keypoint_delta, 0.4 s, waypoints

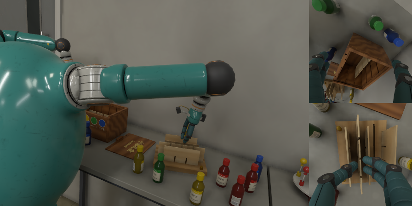R 186 415 883, -17 98 9, 9 -7 99, 9, tips 0 -14 146, 12 13 146, -12 13 147. L -380 333 1130, 27 96 -1, 0 1 100, 126, tips 0 75 145, 12 -74 147, -12 -74 147. Base. Camera 541, 4 29 96, 99 -12 0

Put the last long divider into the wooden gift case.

R498535501503500500503500500t500500500i500500500m500499500 L500500500
